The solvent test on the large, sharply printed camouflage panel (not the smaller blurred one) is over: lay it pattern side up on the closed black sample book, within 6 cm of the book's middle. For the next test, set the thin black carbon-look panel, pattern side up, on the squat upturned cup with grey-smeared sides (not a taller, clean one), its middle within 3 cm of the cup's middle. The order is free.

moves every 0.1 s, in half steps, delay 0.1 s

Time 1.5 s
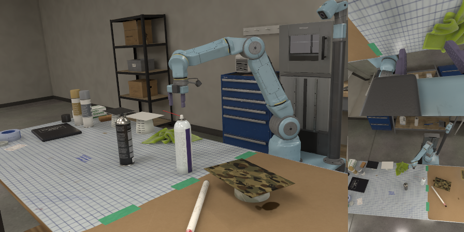C514 R507577610501600500433501575072e588516618

hold
B500503500
B500509500
B500519500
B500529500
B500538500
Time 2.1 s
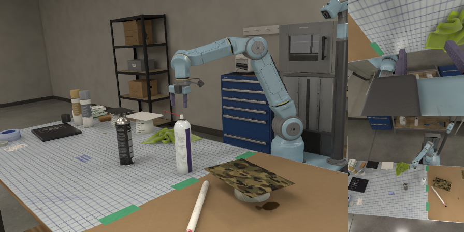C514 R511577606501600499433501575072e590516615

B500545500
B500551500
B500556500
B500561500
B500565500
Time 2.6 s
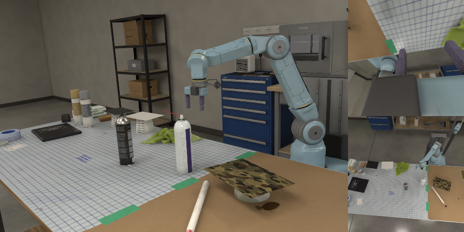C514 R529577586501600500433501575072e607516596

B500567500
B500566500
B500565500
B500563500
B500558500
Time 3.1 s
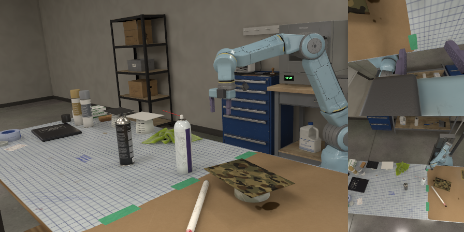C514 R553577558501600500433501575072e631516569

B500552500
B500547500
B500540500
B500531500
B500522500
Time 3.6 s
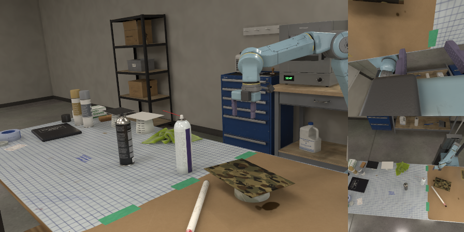C514 R571577538501600500433501575072e652516546

B500513500
hold
hold
hold
hold
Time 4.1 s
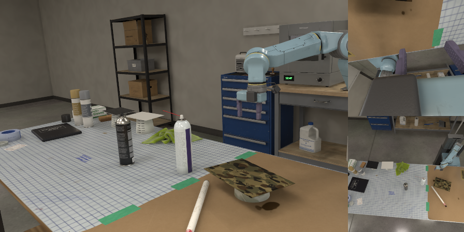C514 R573577536501600500433501575072e654516543

hold
hold
R502500486506498505466
R507500469512496511500
R513502453521496516500
R514502443525494520500
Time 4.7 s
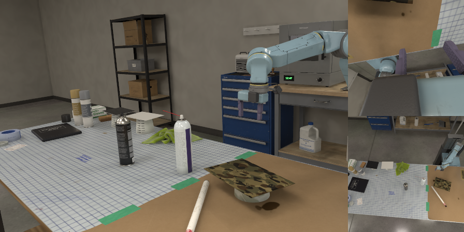C514 R574577532497600504432495574066e656515542

R515502436525492523500
R517504434525492526500
R520506434527492527500
R521508433525492526500
R520508434524492527500
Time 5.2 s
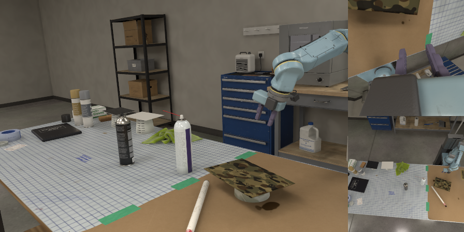C514 R578578515475593527433463564038e664513535

R520508437523492529500
R520508437523492529500
R520510437523492529500
R521512438523490529500
R523514440521490527500
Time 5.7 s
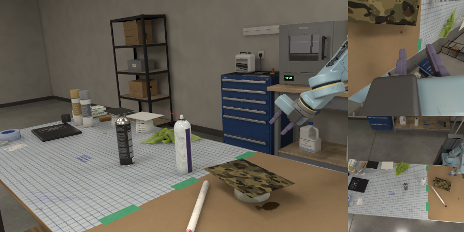C514 R584580498449575543442434547038e668513526

R523514440520490529500
R524514441521490530500
R523514442520490532500
R524516444518490530500
R524516444518488530500
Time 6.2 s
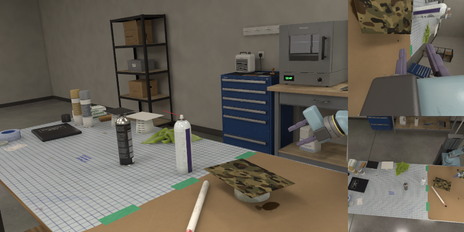C514 R591585480425545549463411525038e668518510

R523516448517488529500
R522514455514490526500
R518512462512492522500
R514510472509494517500
R509508481506496511500
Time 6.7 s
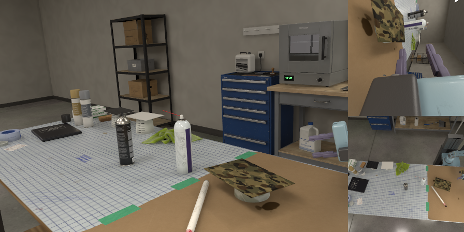C514 R596588467413518546484402509038e670524497

R504504490503498506500
hold
hold
hold
R478506515
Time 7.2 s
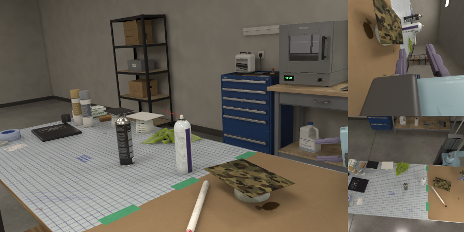C514 R597589466412514545488401506038e671525495

R462518527500498500500
R470554521501498501500
R490588505502500504500
R496596499502500504500
R496584502502500504500e467550453
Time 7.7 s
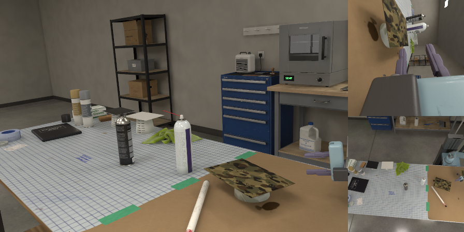C514 R591605469411512545490401505038e664533487

R493566505502500504500
R487550505503500503500
R479530511501500501500
R471516514
R461508519
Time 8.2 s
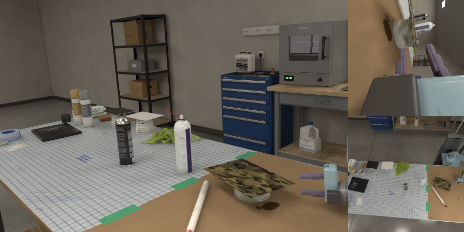C514 R587617472411509545492400504038e657541482

R456502522
R453498525501500501500
R457494523502500504488
R468486514503500506500
R482480508503500508464
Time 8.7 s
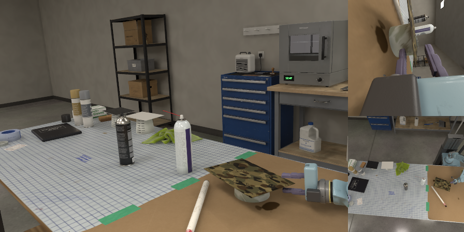C514 R576617477411507545494400503032e652542484

R494480503503500508500
R500486500503500506500
R500492500
R500498500
R500498500500500500500
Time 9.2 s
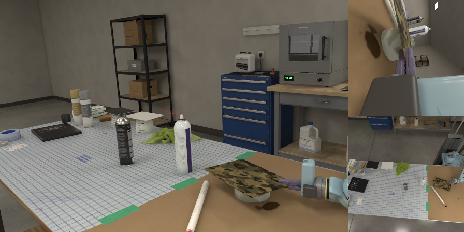C514 R575613478411501545499400500001e652542483

R500496500
R500492500500500503500
R500484500
R501468499
R503450500
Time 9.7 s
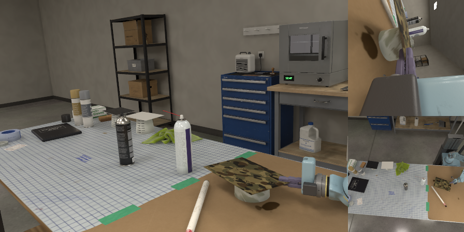C514 R575610478411500545500400500000e653541484

R504440498
R506436500
R510432507
R518426516
R527414524501500501500
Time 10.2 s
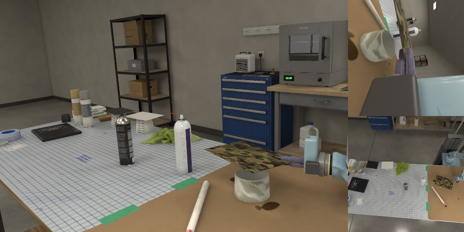C514 R577591479411500545500400500000e662529494

R532406530
R535404532
R535408532
R532418530
R527430524
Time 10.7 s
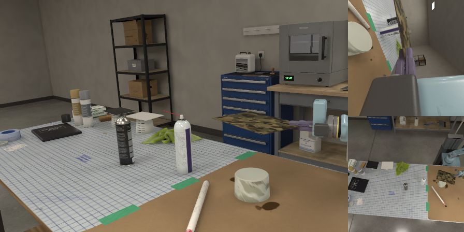C514 R586568486411500545500400500000e673517510

R518448519
R512466511
R506482505
hold
hold
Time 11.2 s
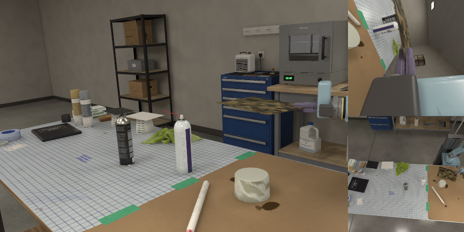C514 R590558490411500545500400500000e679513520

hold
B500498500
B500495500
B500491500
B500486500
B500481500
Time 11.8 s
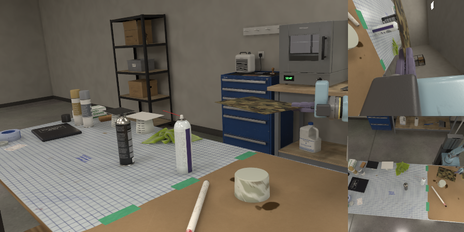C514 R587558492411500545500400500000e676513523

B500476500
B500471500
B500467500
B500463500
B500459500
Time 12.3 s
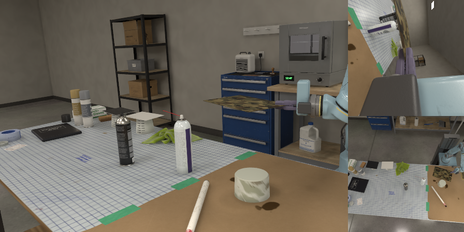C514 R578558503411500545500400500000e668513532

B500455500
B500452500
B500448500
B500445500
B500442500
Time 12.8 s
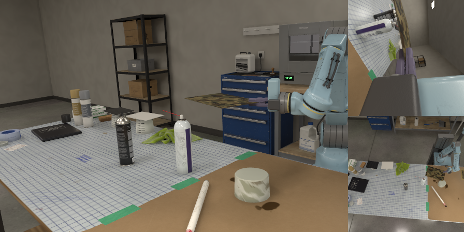C514 R560558523411500545500400500000e651513551

B500439500
B500436500
B500434500
B500432500
B500431500
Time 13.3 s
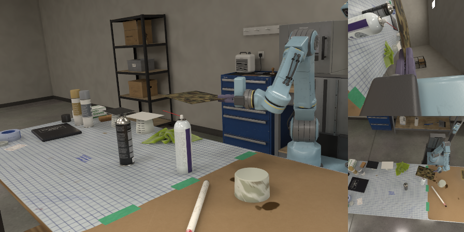C514 R535558552411500545500400500000e624513582

B500430500
B500429499
B500428499
B500428500
B500427500
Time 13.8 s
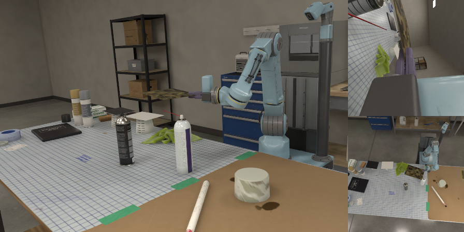C514 R511558578411500545500400500000e603513605

B500427500
B500428500
B500430500
B500432500
B500433500
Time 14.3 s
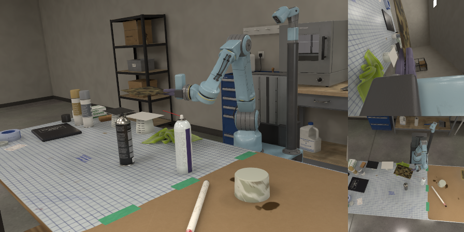C514 R486558607411500545500400500000e577513635

B500435500
B500438500
B500439500
B500443500
B500445500
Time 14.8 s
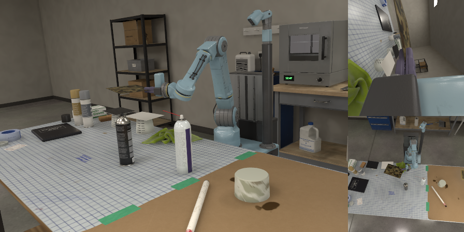C514 R462558634411500545500400500000e554513661

B500449500
B500452500
B500456500
B500461500
B500465500
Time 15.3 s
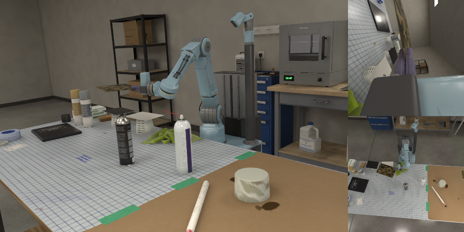C514 R444558655411500545500400500000e533513685

B500469500
B500473500
B500478500
B500483500
B500487500
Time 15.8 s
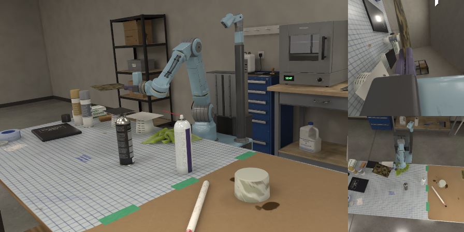C514 R434558665411500545500400500000e524513695

B500492500
hold
hold
hold
hold
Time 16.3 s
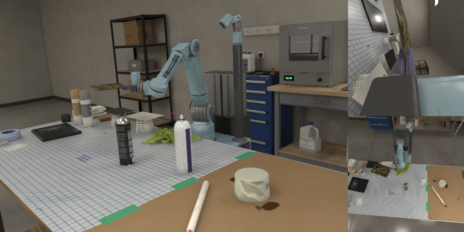C514 R433558667411500545500400500000e523513697

R479508505500502500500
R457516509
R431526513500504497500
R416530518499506499500
R406536523499506499500
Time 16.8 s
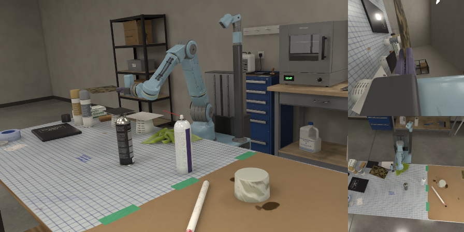C514 R422562669412502547499400501000e518515693

R403538523500504497500
R405538524500504497500
R402540524499504499500
R403540526497504497500
R402540527
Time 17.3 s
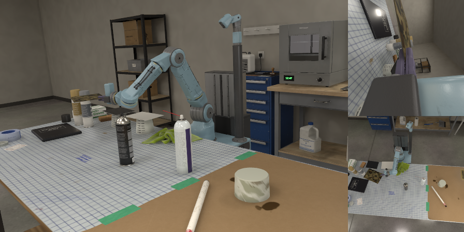C514 R396572676414504551496400502000e501523684

R405538527499502499500
R404540528500502497500
R407540531500502497500
R407542534499504499500
R410542537497504497500
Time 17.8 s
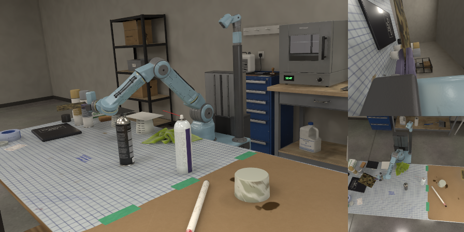C514 R370584684416508554493400504000e481536681

R411544541
R413542548499504499500
R415544552499506499500e428568529
R423544557499506499500
R429544563499506499500
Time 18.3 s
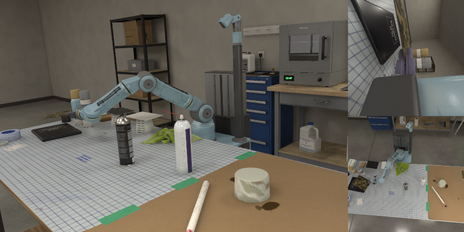C514 R346596697419511557491401507000e461553685

R439540558500506497500
R450534552500506497500
R465522538499504499500
R477516525
R489508512500502500500
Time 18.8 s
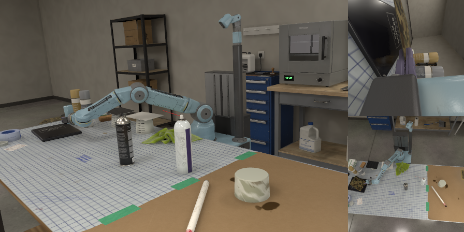C514 R332605711422514561489401509000e449569694

hold
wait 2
R500498500
hold
R501510499
R500532497
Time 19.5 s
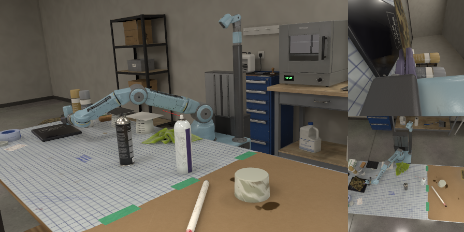C514 R332606712423514562489401509000e447572694

R501548496
R501548499500500503500
R501536499
R500526500
R500516500500500500532
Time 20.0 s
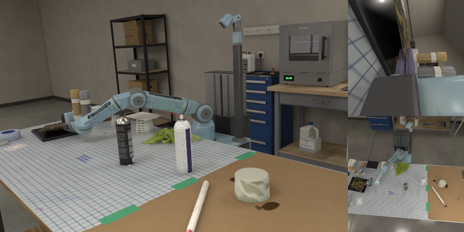C514 R332616711422513562490401509000e446577693

R500510500
hold
hold
hold
hold
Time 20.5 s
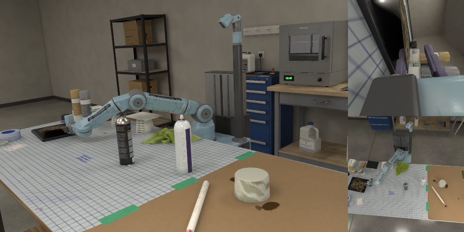C514 R332618711422513562490401509038e445578692

hold
hold
R507512498492500488500
R513524495483500477500
R515524492480500474500
R514526491482500475500
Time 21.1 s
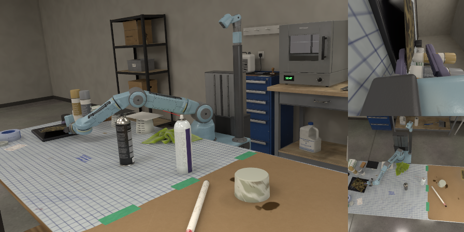C514 R334622710425529560477404518038e446574695

R512524490482500475500
R512522490482500475500
R512520490480500474500
R514516491481498477500
R515510489488498486500
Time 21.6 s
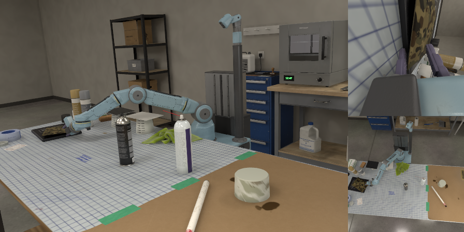C514 R337628707434553553458415533038e445572700

R520502483e506482503
R525502479
R526498480
R526492480
R522488482
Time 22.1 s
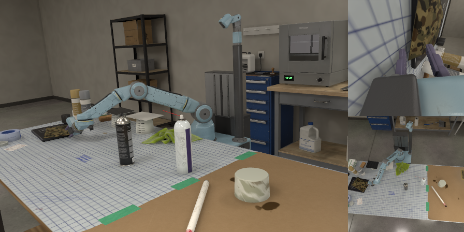C514 R343628703436557551455418535038e447567701

R511490491
hold
R500500500
hold
R501496501
R509484511499494499500
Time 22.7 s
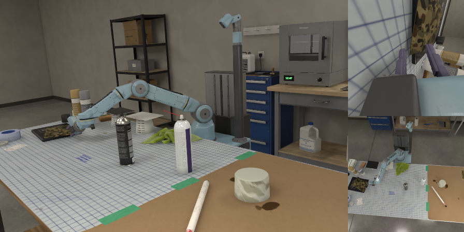C514 R346627701436557551455418535038e449564700

R517468523498486496500
R530452538498476496500
R539444544497470497500
R549434550494466497500
R555434553494464497500
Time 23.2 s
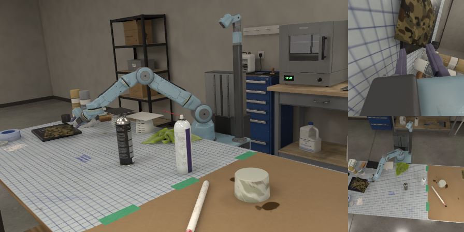C514 R353615709429560536447420527038e457548709

R558438555496464499500e573420577
R561440555496464499500
R563444555496464499500
R568448556494464500500
R571456556494466500500
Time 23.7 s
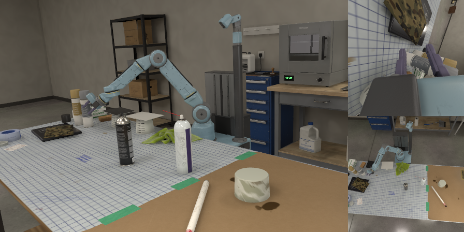C514 R370599724421561508440421511038e478527728

R575462557493468502500
R579466553493468505500e574464529
R579468553493470510500
R582472553494470513500
R583476554494472516500
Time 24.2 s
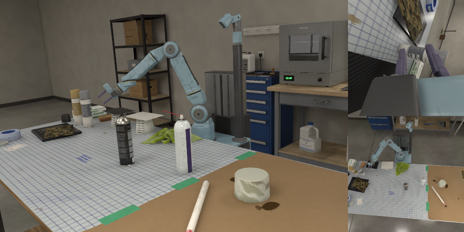C514 R391588738420556480443418498038e499516737

R584480550494474519500
R587484547494474522500
R587488547493476523500
R587490547493478526500
R585492543493478526500
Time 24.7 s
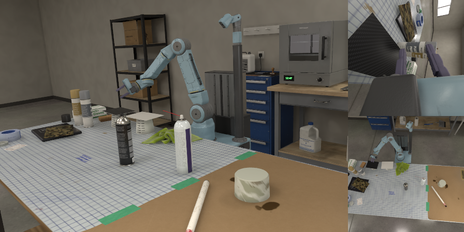C514 R415583751417538458462408492038e513512741

R584492541493478526500
R577494538494482524500
R567498531497486521500
R549500523496488516500
R531500517496492510500
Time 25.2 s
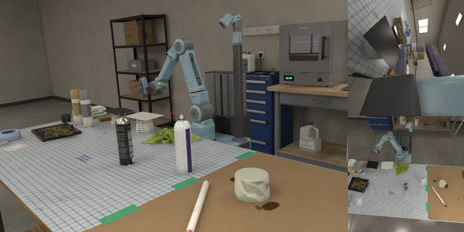C514 R438581760420516443486401492038e517512749

R513500509499496504500
R504500504
hold
hold
R497520500
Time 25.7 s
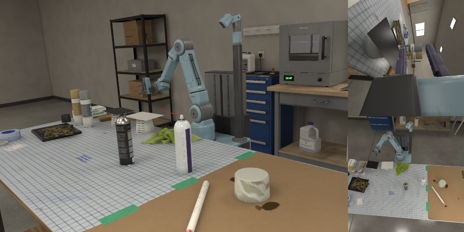C514 R440581762420514441488401492038e517513750

R497544500500500503500
R497568500
R497580500497500503500e458536564
R496584499497500503500
R496578499497500503500
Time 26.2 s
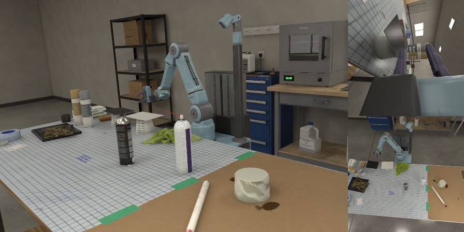C514 R439596761420512441491401493038e510518760

R493566493497500503500
R488552492497500503500
R482532487
R475516480499500501500
R466506472
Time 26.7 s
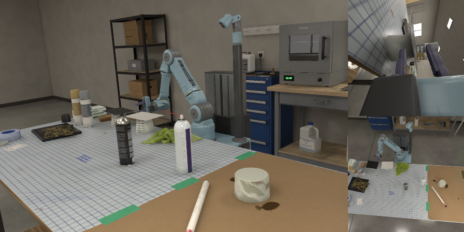C514 R436610759420509441493400495038e499528772

R459502471
R458496469499500501500
R462494471497500503488
R474488479497500506500
R485482489496500507464
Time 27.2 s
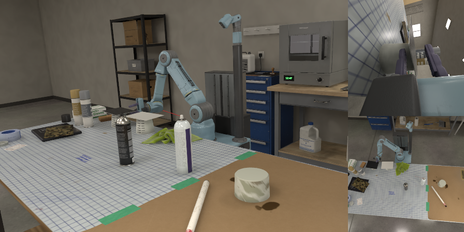C514 R425610751420506441495400496032e492530770

R494480495495500506500
R499486499496500504500
R500492500
R500496500499500501500
R500496500
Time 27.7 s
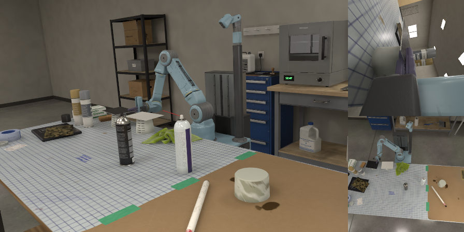C514 R424606750420501440499400499000e493529770

R500496500
R500492500
R500484500499500501500
R501466501
R503452503
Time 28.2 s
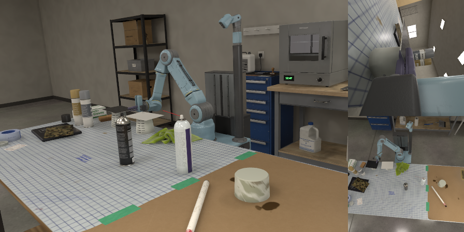C514 R424603750420500440500400500000e494528769

R504442501501500501500
R504440501
R504450501
R501464501
R499482501
